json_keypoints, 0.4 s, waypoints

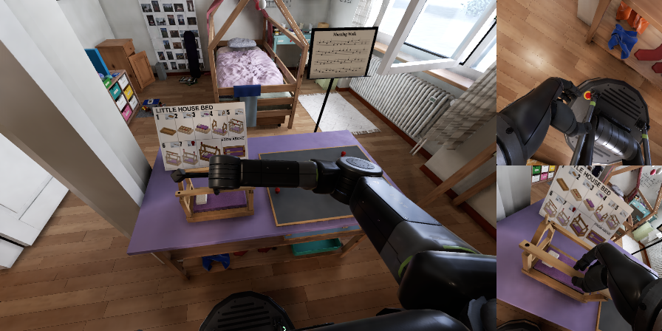R 443 44 951, 0 12 -99, 100 1 1, 16, tips 14 34 125, 21 60 128, 4 69 125, -12 60 121, -28 71 109. L 68 259 510, -6 -76 -65, -42 -57 71, 60, tips 15 -9 124, 21 -84 126, 4 -84 125, -12 -85 122, -28 -87 109. Base. Head -8 46. Camera 74 -10 1438, 68 -10 -73, -14 -99 0
{"right": {"points": [442.3, 29.6, 1069.9, 424.9, 44.0, 950.7, 460.6, 44.5, 950.9], "thumb": [13.8, 34.0, 125.1], "index": [20.6, 60.2, 127.7], "middle": [4.3, 69.2, 125.4], "ring": [-12.4, 59.8, 121.1], "little": [-27.8, 71.3, 109.3]}, "left": {"points": [76.0, 350.1, 587.4, 51.4, 236.2, 538.1, 85.4, 281.6, 481.4], "thumb": [14.8, -9.2, 124.2], "index": [21.0, -84.5, 125.7], "middle": [4.1, -84.2, 125.4], "ring": [-12.4, -84.9, 121.6], "little": [-27.9, -86.9, 109.0]}, "base": [0.0, 0.0, 0.000], "head": [-0.139, 0.802]}

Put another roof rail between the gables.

{"right": {"points": [443.5, 31.5, 1061.9, 432.5, 45.9, 942.8, 453.2, 46.4, 942.8], "thumb": [14.7, 47.2, 121.0], "index": [20.2, 50.7, 125.0], "middle": [4.3, 69.0, 125.3], "ring": [-11.7, 56.5, 120.3], "little": [-27.7, 70.7, 109.3]}, "left": {"points": [76.0, 349.9, 587.4, 51.4, 236.0, 538.2, 85.4, 281.5, 481.4], "thumb": [14.8, -8.9, 124.2], "index": [21.0, -84.3, 125.6], "middle": [4.1, -84.0, 125.4], "ring": [-12.5, -84.7, 121.6]}, "base": [-0.1, -0.1, 0.000]}
